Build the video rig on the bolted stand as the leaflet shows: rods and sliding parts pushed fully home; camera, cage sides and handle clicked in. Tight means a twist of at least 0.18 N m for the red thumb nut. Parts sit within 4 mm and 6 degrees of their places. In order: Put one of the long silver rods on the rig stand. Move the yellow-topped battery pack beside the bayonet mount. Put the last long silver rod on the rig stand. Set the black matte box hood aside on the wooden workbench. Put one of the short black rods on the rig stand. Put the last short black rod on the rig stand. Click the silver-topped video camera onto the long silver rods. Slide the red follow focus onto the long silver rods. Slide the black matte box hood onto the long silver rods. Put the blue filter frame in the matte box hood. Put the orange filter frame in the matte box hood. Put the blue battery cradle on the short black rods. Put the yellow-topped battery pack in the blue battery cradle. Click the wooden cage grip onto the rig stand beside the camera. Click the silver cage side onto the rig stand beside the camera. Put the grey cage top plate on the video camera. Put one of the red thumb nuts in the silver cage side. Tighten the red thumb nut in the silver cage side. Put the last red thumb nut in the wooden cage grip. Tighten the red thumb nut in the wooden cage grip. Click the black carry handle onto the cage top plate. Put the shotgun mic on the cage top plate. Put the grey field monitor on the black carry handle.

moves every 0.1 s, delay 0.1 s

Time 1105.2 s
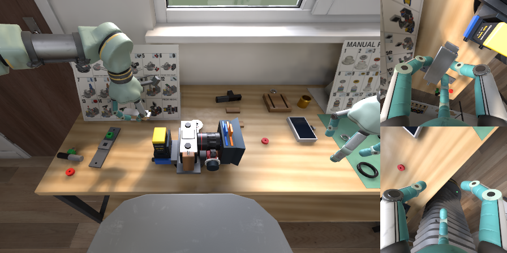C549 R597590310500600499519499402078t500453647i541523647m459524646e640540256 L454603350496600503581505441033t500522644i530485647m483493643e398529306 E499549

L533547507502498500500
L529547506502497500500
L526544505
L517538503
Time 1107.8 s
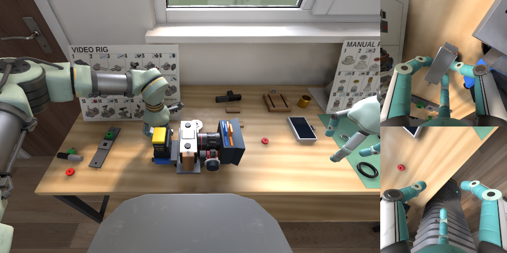C549 R597590310500600499519499402078t500453647i541523647m459524646e640540256 L469631353495600505583507445033t500521644i530485647m483494642e414548316 E499549

L499507499
hold
hold
Li480515491m511499496
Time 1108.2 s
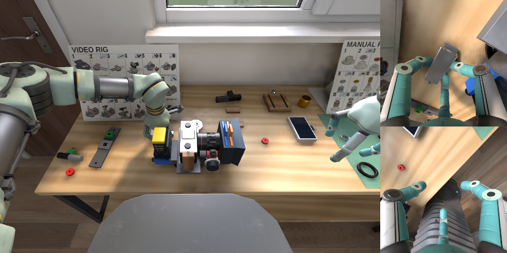C549 R597590310500600499519499402078t500453647i541523647m459524646e640540256 L469634353495600505583507445033t500521644i530485647m483494642e415550316 E499549

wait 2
Lt500496499i489508497m506500499
Lt500499500i499500500m500501500
Lt500502500i501499500m499499500
Lt500503500i502499500m498498500
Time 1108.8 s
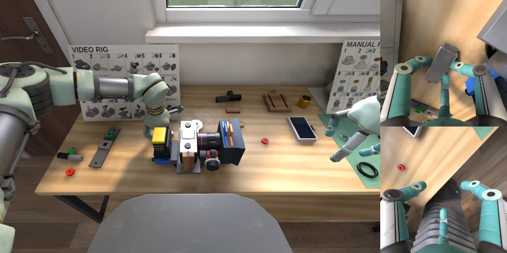C549 R597590310500600499519499402078t500453647i541523647m459524646e640540256 L469634353495600505583507445034t500522644i531484648m482494643e414550316 E499549

Lt500504500i502499500m497497500
L499498499t500511501i506497499m490492501
Lt500512502i507495499m488490503
Lt500513502i503497499m489491503
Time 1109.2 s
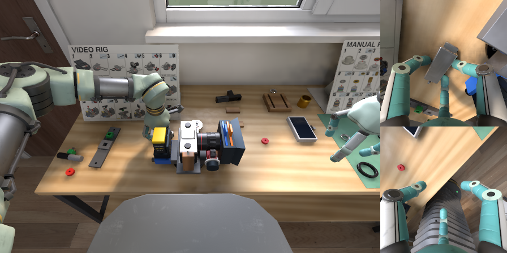C549 R597590310500600499519499402078t500453647i541523647m459524646e640540256 L469634353495600505583507445047t500529645i535482647m476489644e415550316 E499549

Lt500511502i498500500
Lt500509501
Lt500508501i497501500m498498500
hold
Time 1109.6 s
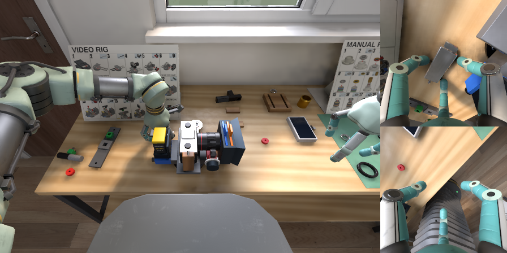C549 R597590310500600499519499402078t500453647i541523647m459524646e640540256 L469633353495600505583507445061t500539646i535480647m468482646e414550316 E499549

hold
Lt500503501
hold
Lt500502501
Lt500501501
hold
Lt500501501
L499500499t500500501
L499495499
L499488499
L499477499t500499499
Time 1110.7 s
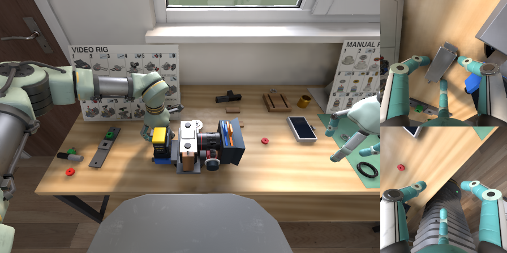C549 R597590310500600499519499402078t500453647i541523647m459524646e640540256 L469633353496600505583506444063t500541648i534480647m467481646e414550316 E499549

L499469499t500498499
L499468499
L499472498
L499482499
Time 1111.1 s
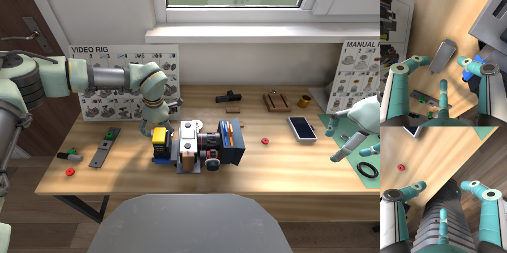C549 R597590310500600499519499402078t500453647i541523647m459524646e640540255 L468624353495600505583507445062t500539647i534480647m467481646e413544316 E499549

hold
hold
hold
hold
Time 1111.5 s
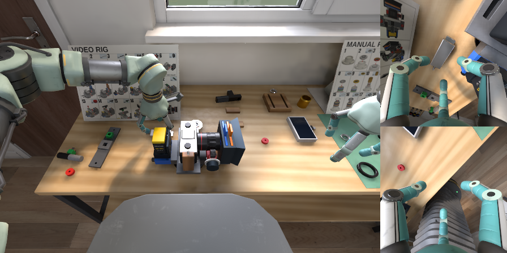C549 R597590310500600499519499402078t500453647i541523647m459524646e640540255 L468620353495600505583507445062t500539647i534480647m467481646e413541315 E499549

L497498500499496495500t500494500i495503500m504502501
L493497501499490490500
L488496503497484484500m504502500
L485496504496480480500t500496499i495503499m505503499
L482495505493476475500t500499500i499501500m502501500
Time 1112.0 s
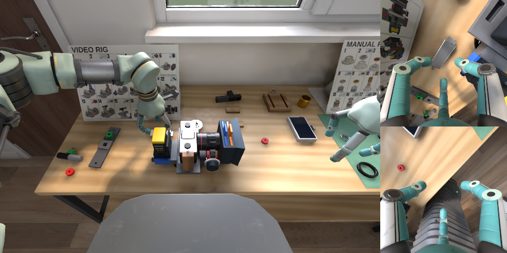C549 R597590310500600499519499402078t500453647i541523647m459524646e640540256 L467619354504600503588498453052t500533647i530483647m470483647e407544313 E499549

L481495505490473473500
L482496505489475474500t500501500
L485496504490479479500
L490497502493487486500
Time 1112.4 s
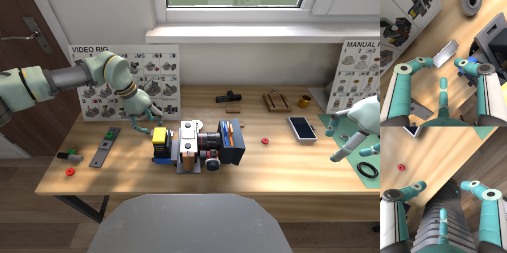C549 R597590310500600499519499402078t500453647i541523647m459524646e641540256 L462618356534594499593466483049t500532647i528484647m472484647e394553306 E499549

L495498501
hold
hold
hold
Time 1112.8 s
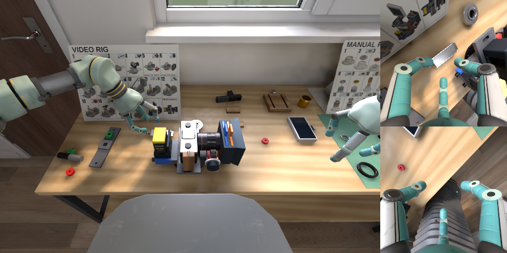C549 R597590310500600499519499402078t500453647i541523647m459524646e641540255 L460618357545589498589454496049t500533646i528484647m472484647e390557303 E499549

hold
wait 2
L503508498
L506518498
L507526498500499500500
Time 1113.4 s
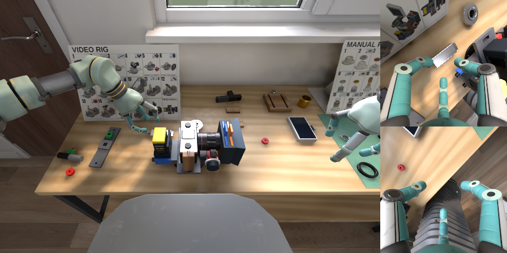C549 R597590310500600499519499402078t500453647i541523647m459524646e641540256 L460618357545589498589455496049t500533646i528484647m472484647e390557303 E499549

L507526499
L506525498
L505521498
L503514499
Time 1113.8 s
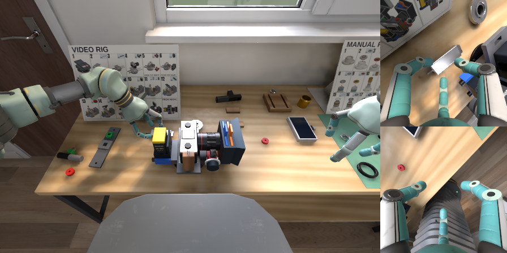C549 R597590310500600499519499402078t500453647i541523647m459524646e641540255 L463627356545589498589455496049t500533646i528484647m472484647e393562303 E499549

hold
hold
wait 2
Li493504500m507504500
hold
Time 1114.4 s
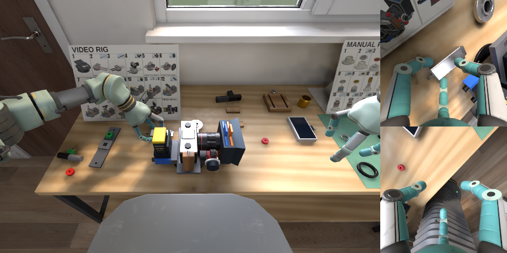C549 R597590310500600499519499402078t500453647i541523647m459524646e641540255 L464631356545589498589455496049t500533646i528484647m472484647e394564304 E499549

hold
Li496502499
Li494502499m505502499
Li492502498m507503498
Li490502498m509503497
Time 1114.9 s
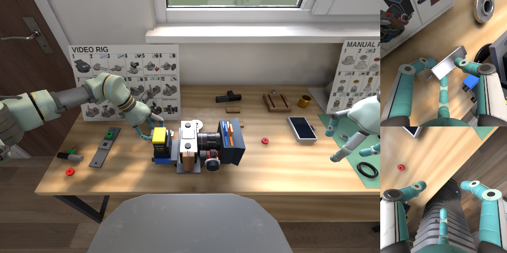C549 R597590310500600499519499402078t500453647i541523647m459524646e641540255 L464631356545589498589455496041t500533646i523487647m476487647e394564304 E499549

Li489502497m510503496
Li489502497m511502496
Li488502496m513501496
hold
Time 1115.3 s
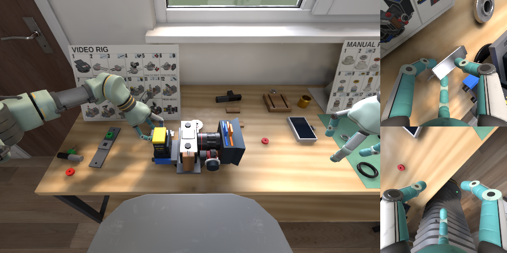C549 R597590310500600499519499402078t500453647i541523647m459524646e641540255 L464631356545589498589455496040t500533646i522488647m477489647e394564304 E499549

hold
L503486498501500507500
L507474498501500515500
L514464499501500521500
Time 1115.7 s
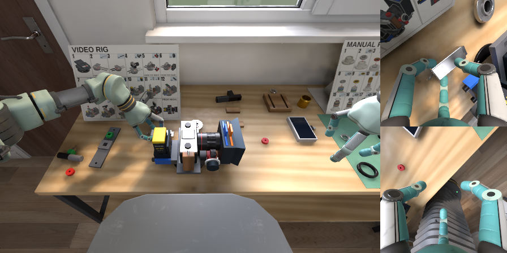C549 R597590310500600499519499402078t500453647i541523647m459524646e641540255 L464631356544590498590456496040t500533646i522488647m477488647e394564304 E499549

L517463499501500523500
L521463498501500523500
L523464498501500522500
L521465498500500518500
